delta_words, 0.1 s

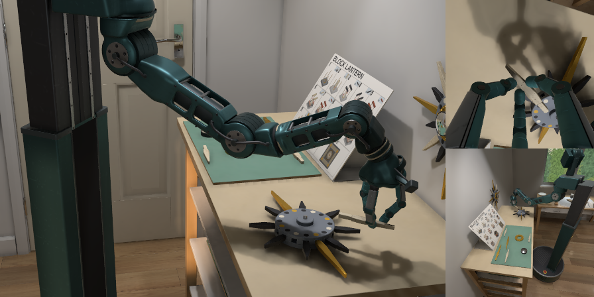R 358 657 1190, 0 100 0, -100 0 8, 15, tips 0 -15 152, 17 10 152, -11 6 152. Base. Camera 742, 1 39 92, 100 -2 0

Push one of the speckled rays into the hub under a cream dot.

R down 16 away 1 tipnear 1 tipleft 1 close 15t500501500i497498499m501500499 B500500500
